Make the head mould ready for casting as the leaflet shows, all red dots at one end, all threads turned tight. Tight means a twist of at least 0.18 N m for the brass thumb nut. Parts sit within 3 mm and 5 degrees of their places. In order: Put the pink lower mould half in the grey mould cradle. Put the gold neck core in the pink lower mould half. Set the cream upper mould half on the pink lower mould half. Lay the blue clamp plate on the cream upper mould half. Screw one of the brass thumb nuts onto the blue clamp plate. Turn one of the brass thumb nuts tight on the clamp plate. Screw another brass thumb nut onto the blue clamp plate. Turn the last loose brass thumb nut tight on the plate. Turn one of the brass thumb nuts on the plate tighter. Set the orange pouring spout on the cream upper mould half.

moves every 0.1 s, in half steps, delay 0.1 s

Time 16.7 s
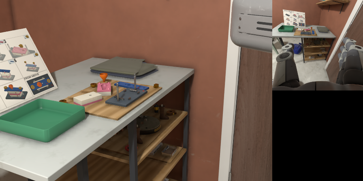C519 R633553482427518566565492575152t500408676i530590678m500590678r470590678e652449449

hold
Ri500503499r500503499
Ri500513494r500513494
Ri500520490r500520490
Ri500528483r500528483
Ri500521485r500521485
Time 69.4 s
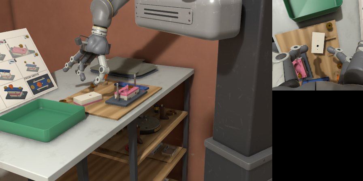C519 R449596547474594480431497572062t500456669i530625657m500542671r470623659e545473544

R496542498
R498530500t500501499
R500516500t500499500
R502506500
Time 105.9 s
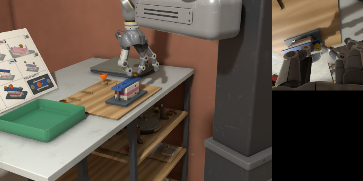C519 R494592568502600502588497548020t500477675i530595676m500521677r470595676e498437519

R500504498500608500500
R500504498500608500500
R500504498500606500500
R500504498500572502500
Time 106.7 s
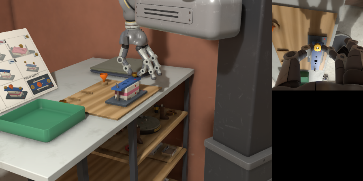C519 R494592568502600499590498457020t500477675i530595676m500521677r470595676e488440515

Rt500506498m500489497
R498504498498498500500t500499500m500500501
R498502498t500498500m500502500
R498502498500498500500t500497500m500503500
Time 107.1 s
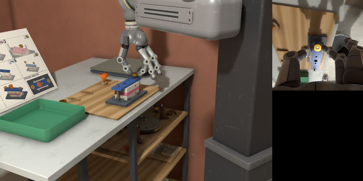C519 R494592568502600499591498458024t500475676i530595676m500523678r470595676e488441515

R500500498500464500500t500496500m500503499
R500498500500418500500t500495500i500512494m500505500r500512494
R502498502500394500500i500517491r500520489
R502500502500390500500i500517490
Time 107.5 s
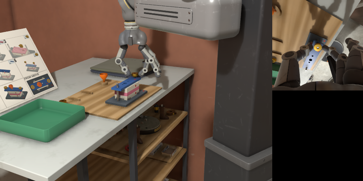C519 R494592568503600500600497508033t500471676i530604671m500527678r470605671e493438517

R500500500500392500500i500516489r500515490
R498498500500392500500t500499500i500513491r500512491
R500500500500390500500i500510493r500509493
R500500500500392500500i500506495
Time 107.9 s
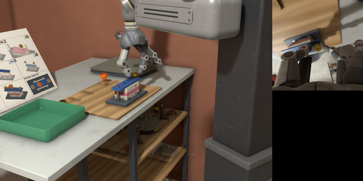C519 R494592568502600503560497580035t500470676i530622659m500528678r470623659e503436522

R500500500500392500500r500502498
R500500500500392500500
R500500500500392500500i500503497
R500500500500392500500
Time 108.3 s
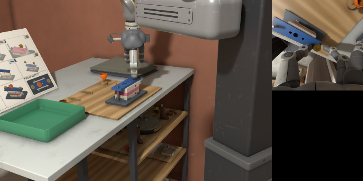C519 R494592568500600504480496598036t500469676i530622659m500528678r470624657e512435526

R500500500498392500500
R500500498498392500500
R502500500500390500500
R502500500500392500500
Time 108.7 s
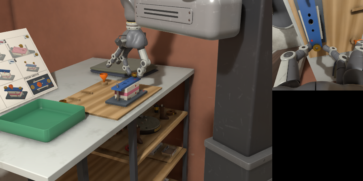C519 R494592568498600502414497550036t500469676i530623659m500528678r470624657e523436530

R500500500500392500500
R500500500500390500500
R500500498500392500500
R502500498500392500500
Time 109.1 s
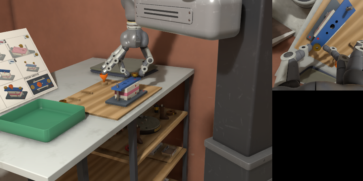C519 R494592568497600500405497469036t500469676i530623659m500528678r470624657e534438534

R502500500500392500500
R502500500500398500500t500501500i500502498m500499500
R500500500500428500500t500505500m500496500e527516508
R498500498500470500500
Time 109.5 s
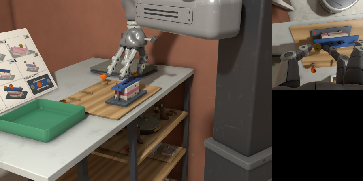C519 R494592568498600498449497414033t500471676i530622660m500527678r470624657e541442536

Rm500496500
R500500500t500504500m500496500
Rt500499500m500496500
Rt500499500m500496500
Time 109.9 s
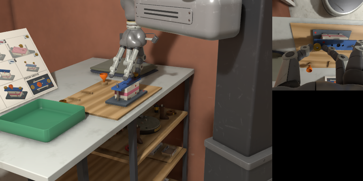C519 R494592568498600498451497413026t500473676i530621660m500522678r470624657e542442536

Rt500501500m500499500
Rt500506499i500502498m500494498r500498502
Rt500509498i500498502m500489496r500493506
R500500500500502500500t500510497i500494505m500486495r500493506
R500500500500532500500i500492506r500492506
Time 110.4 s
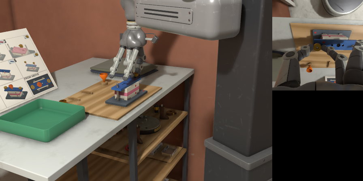C519 R494592568498600498450497413023t500475676i530619662m500521678r470619662e542442536

R500500500500576500500t500510497i500491506m500486495r500492506
R498500500500600500500i500493505r500492506
R498500500500608500500i500492505r500492505
R500500500500612500500i500492505r500492505
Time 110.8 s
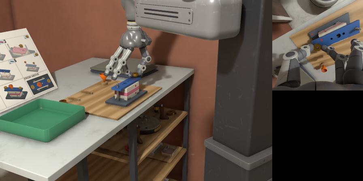C519 R494593568497600500407497464022t500475676i530609669m500521678r470610668e535439534

R500500500500614500500r500492505
R500500500500616500500i500495503r500492505
R500500500500616500500
R500500500500614500500
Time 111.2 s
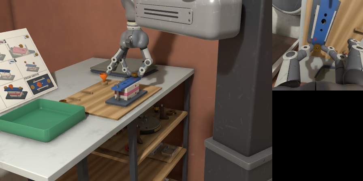C519 R494593568498600502413497549022t500475676i530602674m500521678r470601674e524436530

R500500500500616500500
R500500500500616500500
R500500502500616500500
R500500500500614500500
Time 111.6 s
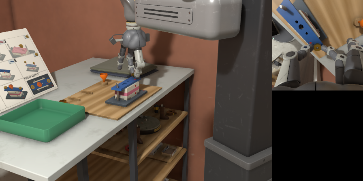C519 R494593568500600503484497599022t500475676i530601674m500521678r470600675e513435526

R502500500500614500500
R502500500500616500500
R502500500502616500500
R502500500502616500500e457508481
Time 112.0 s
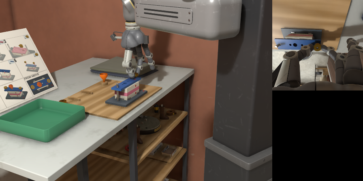C519 R495593568502600502567497575022t500475676i530601674m500520677r470600675e503436522

R502500500500614500500
R502500500500614500500
R502500498500614500500
R500500498500616500500
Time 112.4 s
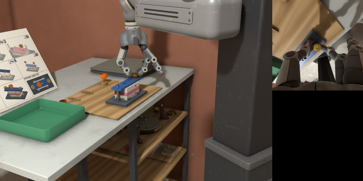C519 R495593568502600500600498496022t500475676i530601674m500520677r470600675e493439517

R500500498500616500500
R500500498500614500500
R500500498500614500500e461522478
R500500498500616500500
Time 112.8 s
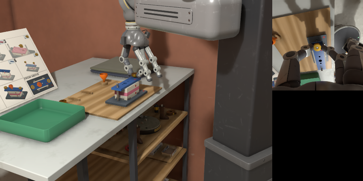C519 R495593568501600498560498420022t500475676i530601674m500520677r470600675e483443512

R500500500500616500500
R500500500500592500500
R500500500500546500500
hold
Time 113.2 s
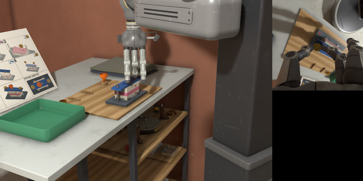C519 R494593568499600498499498400022t500475676i530601674m500520677r470600675e477448508

R500500500500500500500
hold
hold
R500500498500498500500t500506498m500493498
Rt500501500m500499500
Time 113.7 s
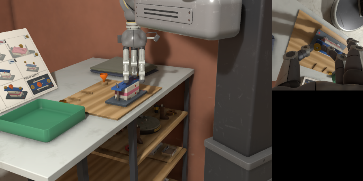C519 R494593568499600498499498400022t500475676i530601674m500520678r470600675e477448508

Rt500499500m500501500
R500498500500494500500t500497500m500503500
R502498500500454500500t500496500m500504500
R502500500500410500500t500495500i500506497m500505500r500506497
